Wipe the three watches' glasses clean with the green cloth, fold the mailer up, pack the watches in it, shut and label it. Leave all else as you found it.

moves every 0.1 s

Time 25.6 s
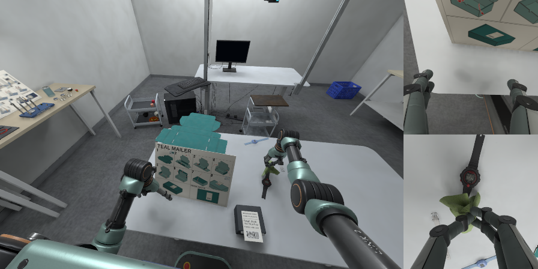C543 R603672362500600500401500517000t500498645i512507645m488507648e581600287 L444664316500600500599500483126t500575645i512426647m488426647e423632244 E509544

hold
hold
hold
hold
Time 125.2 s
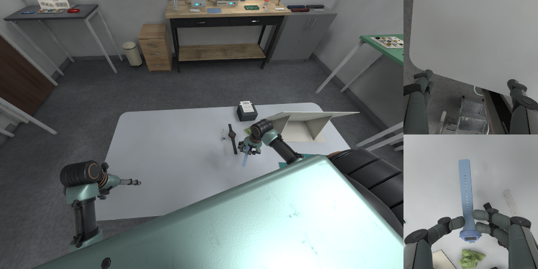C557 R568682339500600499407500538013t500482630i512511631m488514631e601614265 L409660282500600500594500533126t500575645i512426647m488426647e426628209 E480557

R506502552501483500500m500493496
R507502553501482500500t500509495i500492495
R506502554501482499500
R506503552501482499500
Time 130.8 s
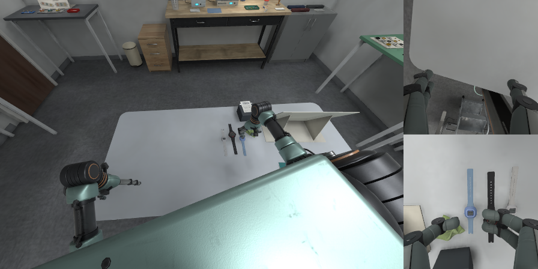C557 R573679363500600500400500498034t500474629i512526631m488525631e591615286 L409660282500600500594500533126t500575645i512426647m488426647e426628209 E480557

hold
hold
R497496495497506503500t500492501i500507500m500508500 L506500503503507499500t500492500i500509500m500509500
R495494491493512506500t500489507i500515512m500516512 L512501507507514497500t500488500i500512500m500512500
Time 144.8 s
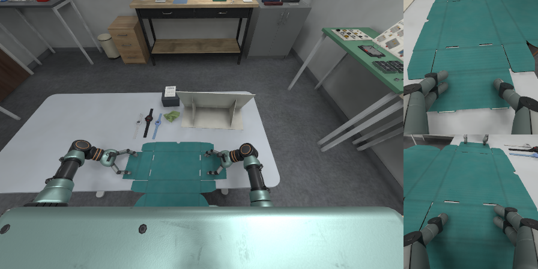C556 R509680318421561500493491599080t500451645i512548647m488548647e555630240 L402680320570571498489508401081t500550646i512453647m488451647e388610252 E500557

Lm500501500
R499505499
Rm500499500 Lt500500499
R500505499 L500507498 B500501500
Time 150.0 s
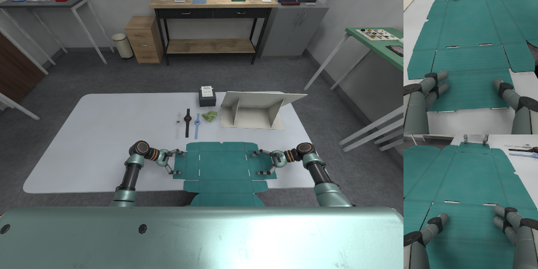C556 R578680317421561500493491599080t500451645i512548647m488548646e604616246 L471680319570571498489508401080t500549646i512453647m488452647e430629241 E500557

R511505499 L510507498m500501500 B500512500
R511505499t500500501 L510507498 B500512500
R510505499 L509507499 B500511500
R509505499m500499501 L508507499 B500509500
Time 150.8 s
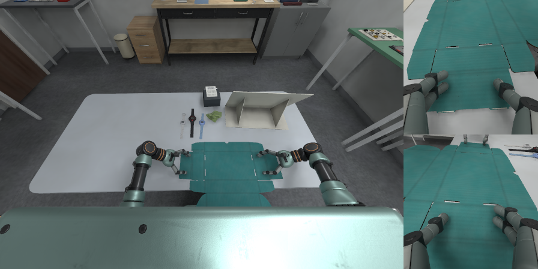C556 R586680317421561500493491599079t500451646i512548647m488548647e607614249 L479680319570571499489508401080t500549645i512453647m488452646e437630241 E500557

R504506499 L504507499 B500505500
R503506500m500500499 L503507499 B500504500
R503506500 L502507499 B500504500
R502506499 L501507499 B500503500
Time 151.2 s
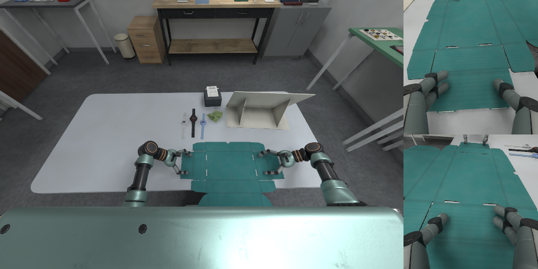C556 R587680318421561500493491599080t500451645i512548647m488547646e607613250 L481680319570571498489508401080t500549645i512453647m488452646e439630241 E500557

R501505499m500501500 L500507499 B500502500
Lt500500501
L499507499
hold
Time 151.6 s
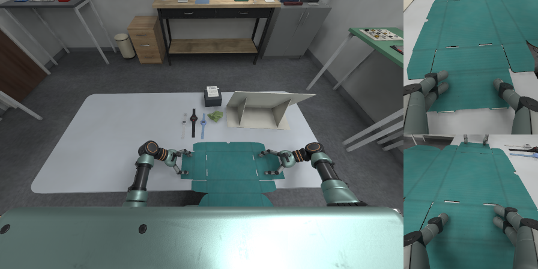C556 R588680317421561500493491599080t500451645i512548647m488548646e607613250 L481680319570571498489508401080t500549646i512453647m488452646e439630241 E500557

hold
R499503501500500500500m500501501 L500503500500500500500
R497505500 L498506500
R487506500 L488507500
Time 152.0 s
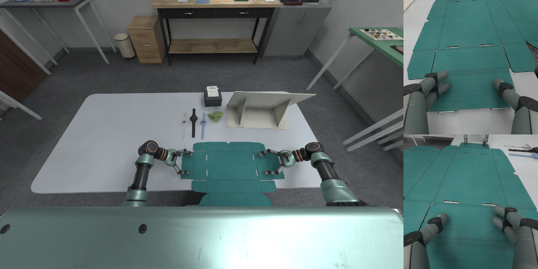C556 R587680318421561500493491599080t500450646i512548647m488547646e606613250 L481680319571570498489508401080t500550646i512453647m488453646e439630242 E500557

R475506499 L475507499m500501501
R467506499m500502501 L466507498m500501501
R465506498 L465507498m500501501
R465506498 L465507498
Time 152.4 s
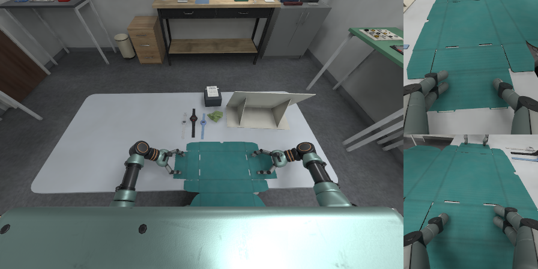C556 R576680318421561500493491599079t500452646i512548647m488548647e603616247 L469680319571570498490508401079t500548646i512453647m488452647e429629242 E500557

R466506499t500499500 L466506497
R466506499 L467506497500500501500
R466506498500500500500m500502500 L467506498t500501499m500502500
R465506498 L466506498
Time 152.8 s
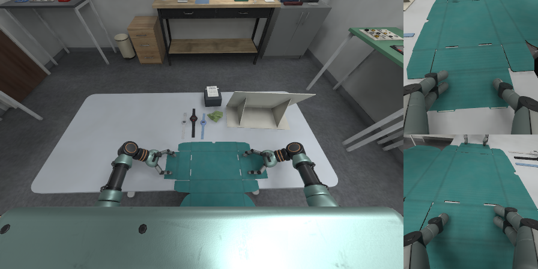C556 R565680318421561499492491599079t500452645i512548647m488548647e597620244 L458680319571570499490508401079t500548646i512453647m488452647e417627242 E500557

R466506499m500501500 L467506498
R466506499 L467506497t500501500
R466506498500500500500t500498501 L467506497t500502500
R466506498 L467507497m500503500
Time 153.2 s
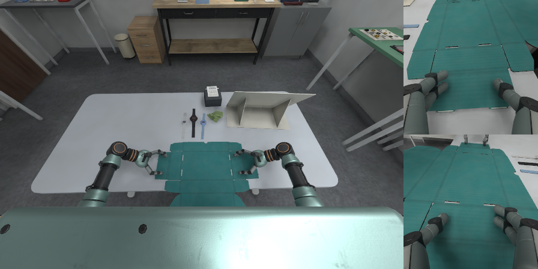C556 R551680318421561499492491599080t500451645i512548647m488549647e590624243 L444680319571570499490509401079t500548645i512453647m488451647e407623242 E500557

R466506498 L466507498
R465506499 L465507498500499502500
R465506499500500499500 L465507498t500502501
R466506499 L466507497
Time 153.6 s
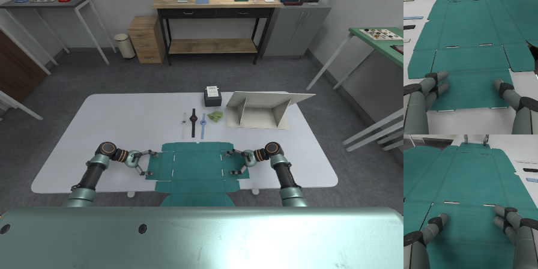C556 R538680318421561498491491599080t500451646i512548647m488549646e581627242 L431680319571570500491509401080t500549645i512453647m488452646e399619243 E500557

R466506499 L466507498
R465506498 L465507498
R465506498m500500501 L465507498500500501500
R466506498t500499500 L466507497
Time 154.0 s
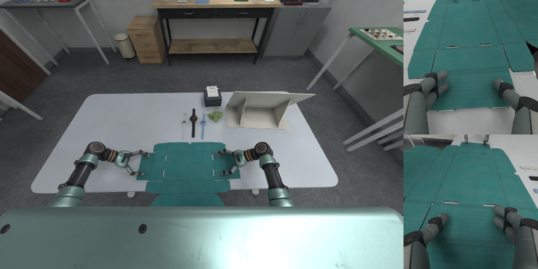C556 R527680318421561498491491599080t500451646i512548647m488548646e570629242 L420680318571570499491508401080t500549646i512453647m488452646e393615245 E500557

R466506499 L466507497
R466506499 L466507497
R466506498500500500500 L466507498
R466506498 L466507498
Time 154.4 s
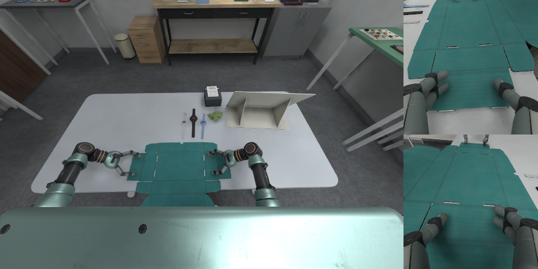C556 R513680318421561498491491599081t500450645i512548647m488548647e559630242 L406680318571570500491508401080t500549646i512453647m488452646e388611248 E500557

R468506498 L468507498
R478506499m500500499 L478507498m500501501
L489507498
hold
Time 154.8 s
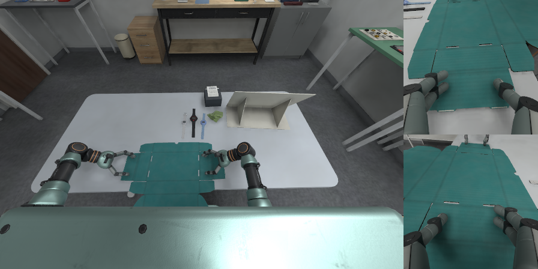C556 R506680318421561497490491599081t500450645i512548647m488548646e552630242 L400680318571570500491508401080t500549646i512453647m488452647e387609251 E500557

hold
Rt500501500m500500501
L499507498
R500506499 L500507498t500502500 B500501500
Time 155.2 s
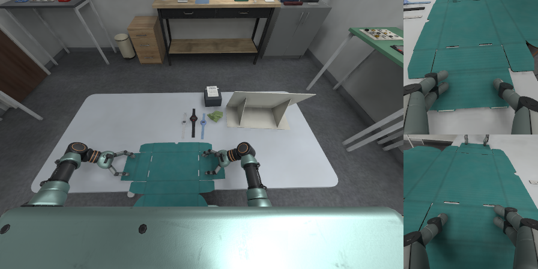C556 R506680318421561498490491599081t500450645i512548647m488548646e552630242 L400680318571570500491508401080t500549646i512453647m488452647e386609251 E500557

R501506499 L501507498 B500502500
R502506499 L502507498t500502499 B500503500
R503506498 L503507498m500501500 B500504500
R504506498 L504507498 B501505500
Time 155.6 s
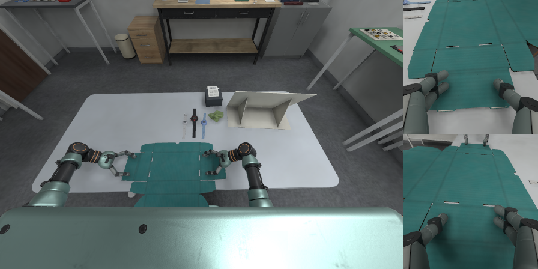C556 R508680318421561498491491599081t500451645i512548647m488549646e554630242 L401680318571571500492509401080t500549645i512453647m488452647e387609250 E500557

R505506498t500501501m500499501 L505507498 B501506500
R506506499t500501501 L505507498 B501507500
R507506499 L506507498t500501501 B500507500
R507506498 L507507498 B500508500
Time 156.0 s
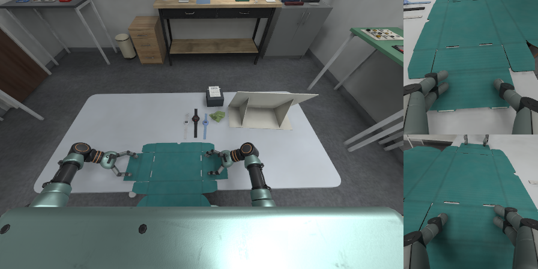C556 R510680318420561498491491599081t500450646i512548647m488548647e556630242 L404680318571570500491509401080t500549645i512453647m488452646e387610249 E500557

R508506498 L508507498 B501509500
R509506498t500502500 L509507498 B501510500
R510506498 L510507498 B501511501
R511506498 L511507498 B501511501
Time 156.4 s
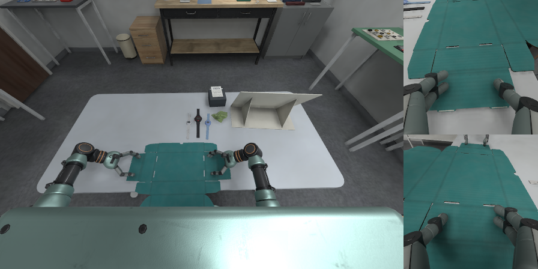C556 R514680318420561498491491599080t500451646i512548647m488548647e559630241 L408680317571570500491508401080t500549645i512453647m488452646e388611247 E500557

R512506498 L511507497 B501512500
R512506499 L512507498 B501512500
R513506499m500498500 L513507498m500500501 B501513500
R514506498 L514507498 B501514501
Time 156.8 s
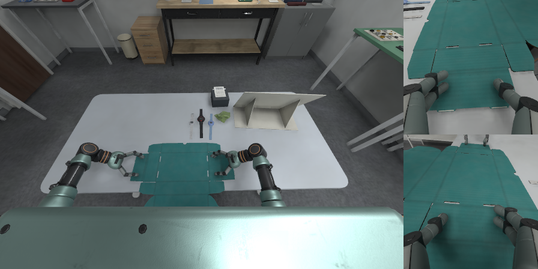C556 R520680317420561498491491599080t500451645i512548647m488549647e565630241 L413680317571571500491508401080t500549645i512453647m488452647e390612245 E500557

R515506498 L515507498 B501515500
R515506498 L515507498 B501515500
R515506498 L515507498 B501515500
R517506498500501499500 L517507498 B501516501
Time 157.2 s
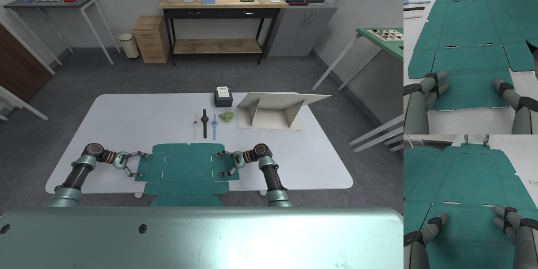C556 R526680317420561498491491599080t500451645i512548647m488549647e571629240 L420680317571571500491509401080t500549645i512453647m488453647e392614243 E500557

R517506498m500497500 L517507497 B501516500
R518506498 L518507497 B502517500
R518506498 L518507497 B502517500
R519506498 L519507498 B501518501
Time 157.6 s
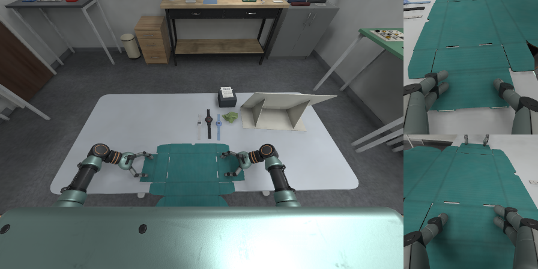C556 R534680316420561498491491599081t500451645i512548647m488549646e577628240 L427680316571571500491509401080t500549645i512453647m488452647e395616241 E500557

R519506498t500502501 L519507498m500499500 B501518501
R519506497m500497501 L519507498 B501518500
R519506497 L519507497 B502518500
R520506498 L519507498 B501518500
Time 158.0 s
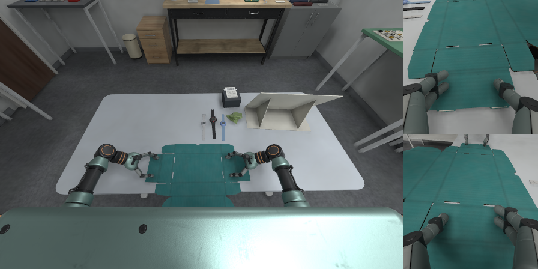C556 R541680315420561498491491599080t500451646i512548647m488549647e583627239 L435680316571571499491508401080t500549645i512453647m488452647e399618240 E500557

R520506498m500496500 L520507498m500499500 B502519501
R520506497m500496500 L520507498500500501500 B501519501
R520506497 L520507497t500500501 B502519500
R520506497t500502500 L520507498 B501518500
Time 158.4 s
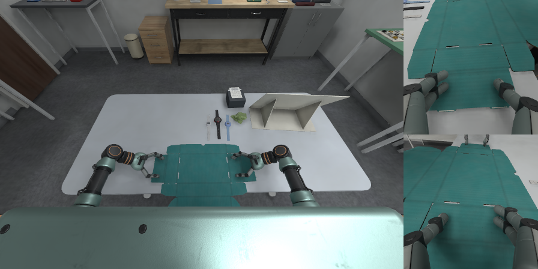C556 R549680314420561498491491599080t500451646i512548647m488549647e589624239 L442680315571571499490508401080t500549646i512453647m488452646e404621238 E500557

R520506497 L520507497500500500500 B502518500
R520506497 L520507498 B501519501
R520506497m500495500 L520507498 B501519500
R520506498500501499500 L520507498m500499501 B501518500
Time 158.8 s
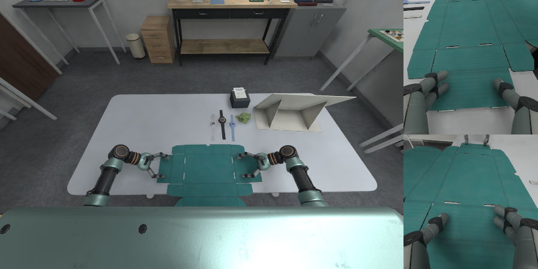C556 R557680314420561498491491599080t500451646i512548647m488549647e595622239 L450680315571571499490508401080t500549646i512453647m488452646e410624238 E500557

R519506497t500501500 L519507497 B502517500
R519506497 L519507498t500500499 B502517501
R520506497 L520507498500500501500 B501517501
R519506498t500501500m500495500 L519507498m500498501 B501517500
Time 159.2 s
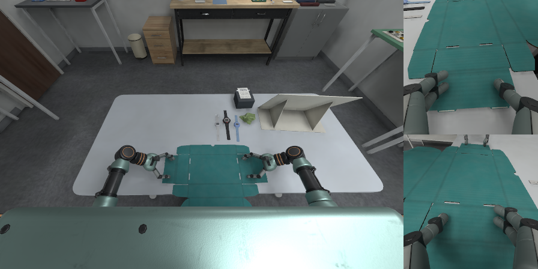C556 R564680313420560499492491599080t500451645i512548647m488549646e599620240 L458680314571571499490508401080t500550645i512453647m488453646e416626236 E500557

R518506498 L518507498 B501516500
R518506497m500494500 L518507498t500499501 B502516500
R518506497 L518507498 B501516501
R518506498 L517507498 B501515500
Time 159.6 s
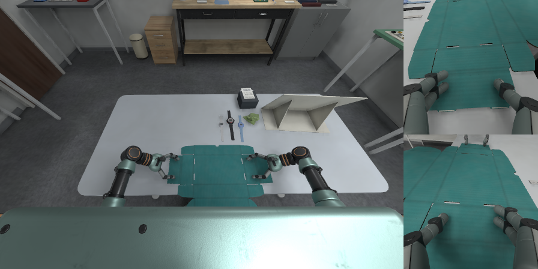C556 R571680312420560499492491599080t500451645i512548647m488548646e603618240 L464680313571571499490509401080t500550645i512453647m488453647e422628236 E500557

R517506498 L517507498 B501515500
R516506497m500494501 L516507498 B501514500
R516506498 L516507498m500497500 B501513500
R515506498500501499500 L515507498 B501512500
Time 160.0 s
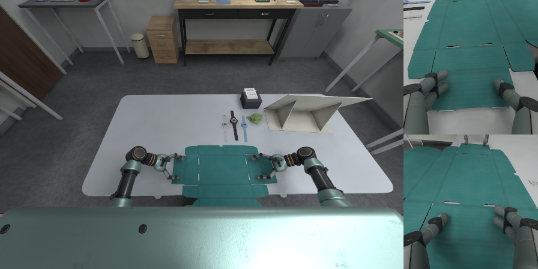C556 R576680312420560499492491599080t500451645i512548647m488548647e606616241 L470680313571571499490508401080t500549645i512453647m488452647e427629235 E500557

R515506498 L515507498 B501512501
R514506498 L514507499 B501512501
R513506498m500494500 L513507499 B501511500
R511506498 L511507499 B501510500
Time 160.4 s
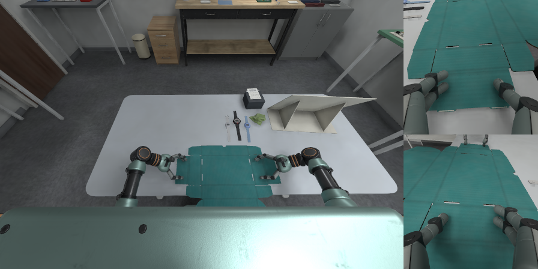C556 R581680311420560500493491599080t500451645i512548647m488548647e608614242 L475680313571571499490508401080t500549645i512453647m488452646e432629235 E500557

R511506498 L511507499 B501509500
R510506498t500501500 L510507499 B501508500
R509506498 L509507499m500497501 B500507500
R509506498 L508507499 B500506500
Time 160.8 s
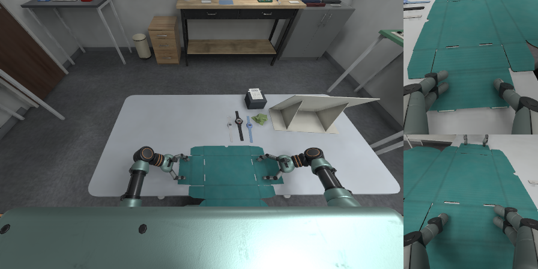C556 R584680311420560500493491599080t500451645i512548647m488548647e609613242 L478680312571571499490508401080t500549645i512453647m488452646e436630234 E500557

R508506498 L508507499 B500506500
R507506498t500500501 L507507499 B501505500
R506506499 L506507499 B501504500
R505506499 L505507499 B500503500
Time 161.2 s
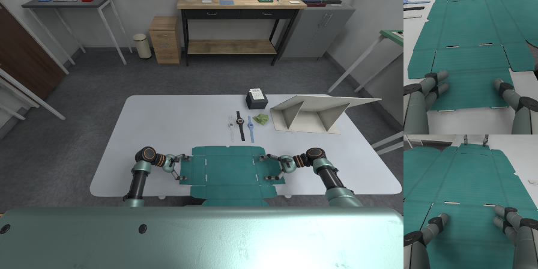C556 R586680311420560499492491599080t500451646i512548647m488548647e609613243 L480680312571571499490508401080t500549645i512453647m488452647e438630234 E500557

R504506499 L504507500t500499501
hold
Rt500499500
Lt500499500
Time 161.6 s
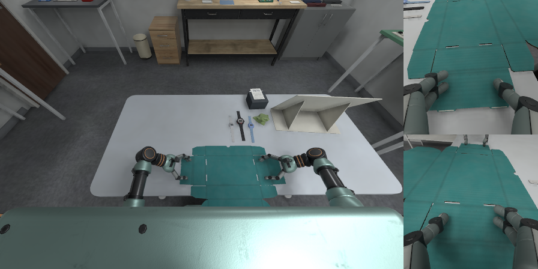C556 R587680311420560499492491599079t500452646i512548647m488548647e609613243 L480680312571571498490508401080t500549646i512453647m488452647e438630234 E500557

hold
hold
R501504501500500500500 L501503501
R499506501 L499506501
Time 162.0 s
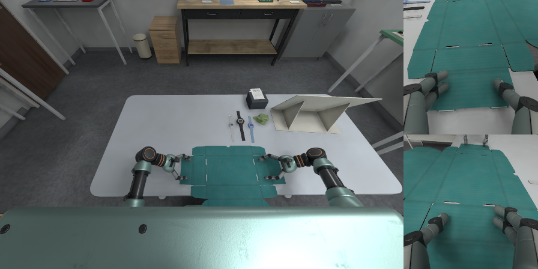C556 R587680311420560499493491599080t500450646i512548647m488547646e609613243 L480680312571571499490508401080t500549646i512453647m488452647e438630234 E500557

R489507501 L489507502
R477507501 L476507502m500496500
R467507502t500501500m500497501 L467507502
R464507502m500498501 L464507502
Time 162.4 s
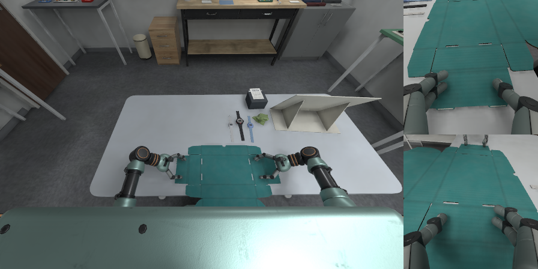C556 R578680312420560499492491599081t500449645i512548647m488545646e606615243 L471680313571570499490508401080t500547646i512453647m488449647e429629235 E500557

R463507502t500502500 L465507502
R464507501m500499501 L466507501500500501500t500501500m500501500
R466507501t500503500 L466507501t500502500
R465507501m500500501 L465507501m500502500
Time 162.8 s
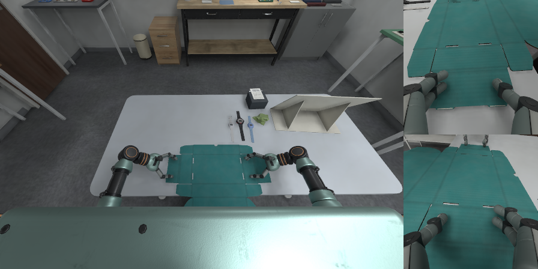C556 R565680313420560499492491599080t500450645i512548647m488546646e600619240 L459680314572570499490508401080t500547645i512453647m488449646e417627237 E500557

R466507502m500500501 L465507501m500503500
R464507502499500500500t500502501m500500501 L464507501t500503500
R465507502 L465507501m500504501
R465506502m500500501 L465507501
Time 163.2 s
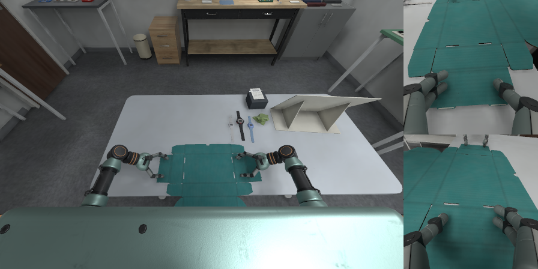C556 R553680315420560499492491599079t500451645i512548647m488547646e592623240 L446680315572570499491508401081t500549645i512453647m488450646e407623238 E500557

R465507502 L465507501
R465507502500500499500m500500501 L466507502m500504500
R466507504 L466507504
R466507507m500500501 L466507506500499502500
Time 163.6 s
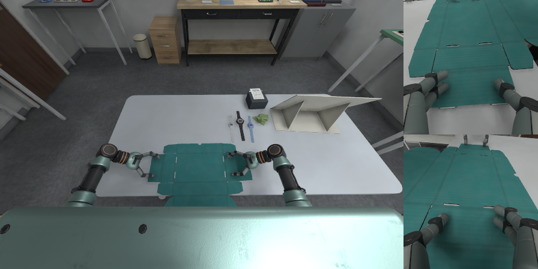C556 R541680316420560499491491599079t500452645i512548647m488548647e583626240 L435680316572570499490508401081t500550645i512453647m488452646e399619241 E500557

R468507511499500500500 L467507510
R469507513 L468507513
R471507516t500501501 L470507516t500498501
R472507519m500501501 L472507519m500501501
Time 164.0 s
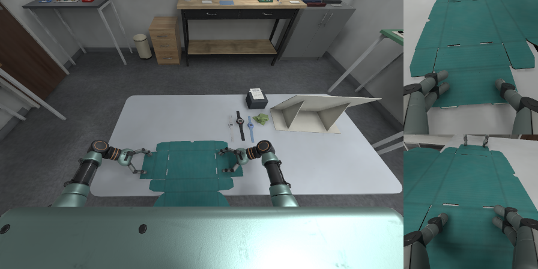C556 R529680322420560498491491599080t500450646i512548647m488546647e573629246 L422680322571570500491508401082t500553645i512453647m488454646e395616247 E500557

R474507520 L474507520t500496501
R474507521m500503500 L474507521500500501500t500495500m500499501
R474507521m500504500 L474507521t500494500
R474507522t500503500 L474508522t500494500m500498501
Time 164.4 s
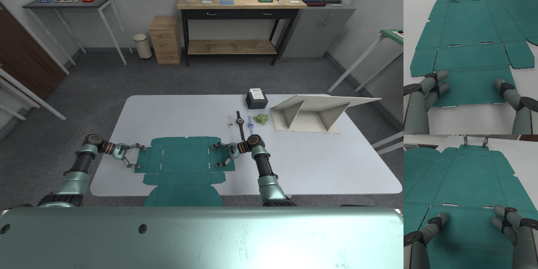C556 R520680330420560498491491599080t500450646i512548647m488546647e564628254 L413680329571570500491509401082t500552645i512453647m488454647e395614259 E500557

R475507521m500505501 L475508522t500494500
R475507521t500503500 L475508522
R476507519t500503500m500505501 L476508520t500494500m500498500
R478507518m500505500 L478508518
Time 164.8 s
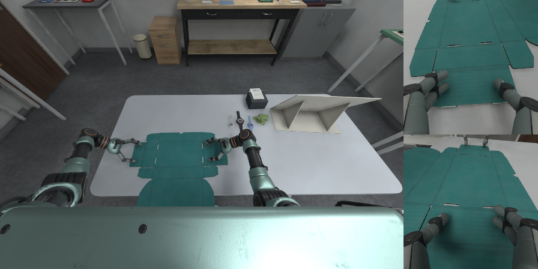C556 R510680339420560498491491599079t500452646i512548647m488547647e557627262 L403680339572570500491509401081t500550645i512453647m488452647e396609274 E500557

R483507514 L484507514
R490507508 L491507508t500494501
hold
hold
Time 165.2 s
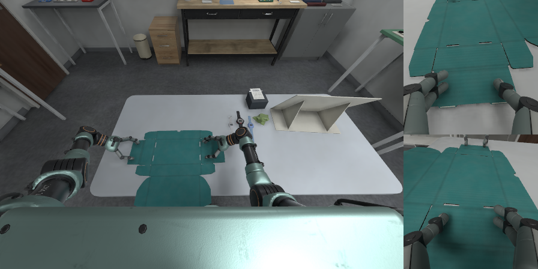C556 R507680341420560498491491599079t500452646i512548647m488548647e555625266 L400680341571570499491508401080t500549646i512453647m488451647e397603283 E500557

Rt500501500
L500507500 B500501500
R501507499 L502507500 B500502500
R503507499 L503507500m500501500 B501504500
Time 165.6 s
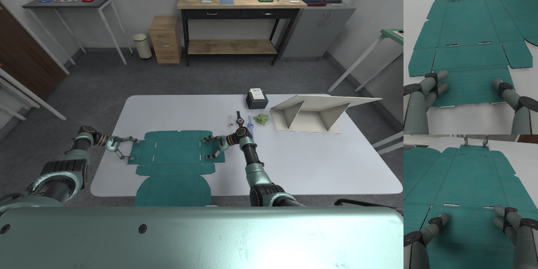C556 R508680341420560498491491599079t500452645i512548647m488548646e555625266 L401680341571570499491508401080t500549646i512453647m488451647e397603282 E500557

R504506498 L505507499 B502505500
R506506498t500500501 L507507499t500496500 B502507500
R508506498 L508507499 B502508500
R509507497 L510507498m500501500 B502510501
